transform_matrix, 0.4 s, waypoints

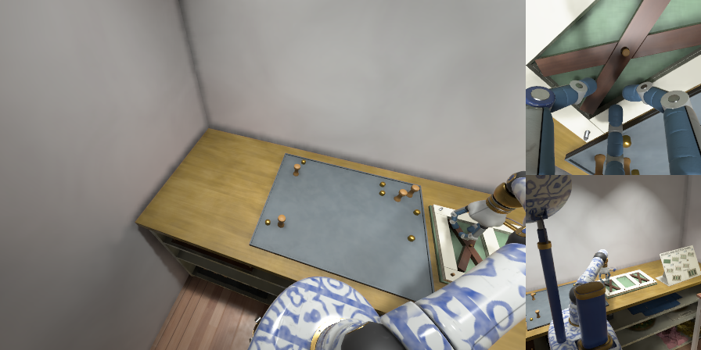R 559 -372 55, -4 -1 -100, -41 91 0, 29, tips 0 -30 146, 15 12 144, -15 12 144. Base. Camera 12 175 774, 60 21 -78, 33 -94 0
matrix: -0.909 -0.414 -0.037 0.559 -0.414 0.910 -0.012 -0.372 0.039 0.005 -0.999 0.055; gripper: 0.029; thumb: 0.000 -0.030 0.146; index: 0.015 0.012 0.144; middle: -0.015 0.012 0.144
base: 0.000 0.000 0.000

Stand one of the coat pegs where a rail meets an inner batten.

matrix: -0.880 -0.475 -0.029 0.584 -0.475 0.880 -0.012 -0.218 0.031 0.003 -1.000 0.110; gripper: 0.041; thumb: 0.000 -0.029 0.147; index: 0.025 0.014 0.146; middle: -0.024 0.015 0.146
